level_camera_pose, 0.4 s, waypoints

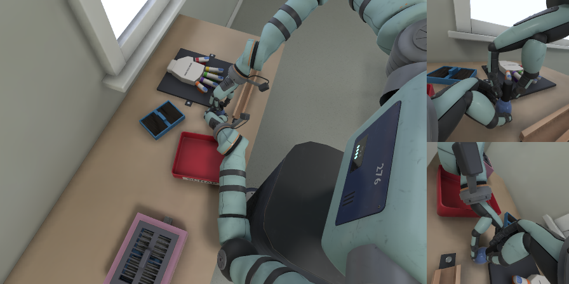R 55 648 443, 0 100 0, -90 0 -43, 12, tips 11 24 105, 20 47 106, 5 49 105. L 53 690 442, 32 63 71, 91 -1 -41, 25, tips 14 -18 105, 19 -56 106, 3 -56 105. Base. Camera 1513, 4 90 43, 100 -5 0
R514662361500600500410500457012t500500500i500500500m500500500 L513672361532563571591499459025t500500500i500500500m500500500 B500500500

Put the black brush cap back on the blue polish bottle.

R514662361500600501421501438025t501495499i500509499m500507500 L513673361532563571591499459011t503469489i498519493m500511496
